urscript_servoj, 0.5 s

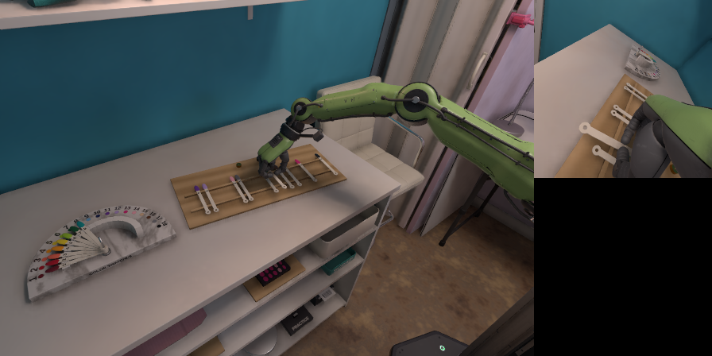R joints -52 120 48 47 113, 517 -619 56, -3 0 -100, 99 14 -3, 0, tips 17 35 106, 19 55 108, 6 44 70, -10 41 63. Torso joints 558. Base. Camera 784 69 659, -26 -72 -64, -95 30 4
servoj([-0.9100, 2.0892, 0.8405, 0.8244, 1.9780])
rq_move(255)
set_thumb([0.017, 0.035, 0.106])
set_index([0.019, 0.055, 0.108])
set_middle([0.006, 0.044, 0.070])
set_ring([-0.010, 0.041, 0.063])
set_torso([0.558])
set_base([0.000, 0.000, 0.0000])

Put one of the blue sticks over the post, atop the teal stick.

servoj([-0.9153, 2.2435, 0.8426, 0.9725, 1.8911])
set_thumb([0.017, 0.037, 0.106])
set_index([0.019, 0.054, 0.107])
set_middle([0.006, 0.044, 0.071])
set_base([0.000, 0.000, 0.0002])
